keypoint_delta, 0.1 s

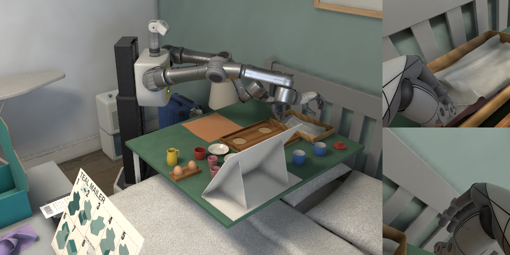R 621 806 1698, 56 82 9, 77 -56 30, 24, tips 15 31 134, 25 71 136, 6 71 135, -11 71 131. L 491 947 1883, 21 94 -27, -92 10 -37, 0, tips 18 -46 133, 18 -57 134, 7 -49 68, -11 -47 60. Base. Camera 978, -1 47 88, 100 1 0

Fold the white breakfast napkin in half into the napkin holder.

R500500500504498502497503499t500500500i500500500m500500500r500500500 L495499499500503508500503507t501485494i503515494m500500500r500501500 B500500500
